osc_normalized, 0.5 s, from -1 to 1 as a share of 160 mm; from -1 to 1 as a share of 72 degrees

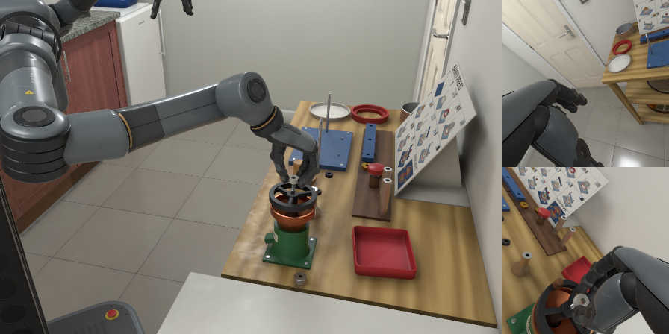R 492 -481 200, 1 1 -100, 96 -29 0, 14, tips 17 30 123, 25 62 125, 6 61 125, -13 55 120. L 525 303 375, 0 0 -100, -100 0 0, 96, tips 17 13 122, 29 -106 123, 6 -107 125, -18 -107 121. Camera 27 -1182 705, 40 77 -50, 88 -47 -1

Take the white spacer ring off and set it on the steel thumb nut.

[-0.187, -0.484, -0.067, 0.000, 0.000, 0.000, 1.00, 0.000, 0.013, 0.001, 0.000, -0.008, 0.002, 0.000, 0.000, 0.000, 0.000, 0.000, 0.000, 0.001, 0.000, 0.002, 0.000, 0.000, 0.000, -1.00, 0.000, 0.000, 0.000, 0.000, 0.000, 0.000, 0.000, 0.000, 0.000, 0.000, 0.000, 0.000]
